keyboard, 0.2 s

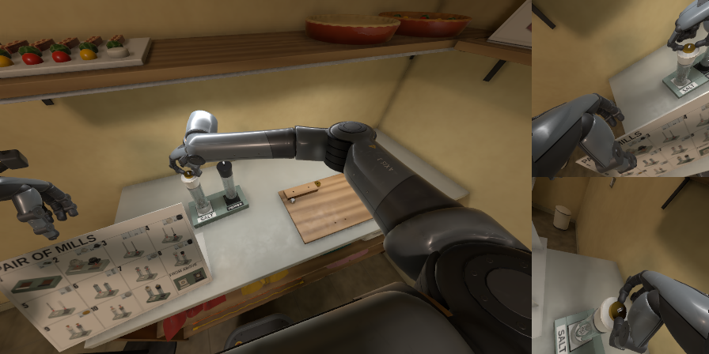R -266 444 430, 0 100 0, -92 0 39, 13, tips 17 25 108, 26 65 109, 6 44 65, -13 42 58. L -448 347 190, 18 94 -30, 50 -35 -79, 59, tips 17 -9 124, 27 -85 125, 6 -85 125, -16 -85 121. Base. Head -16 47. Camera 684, 0 73 68, 100 0 0

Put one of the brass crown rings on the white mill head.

R> x13
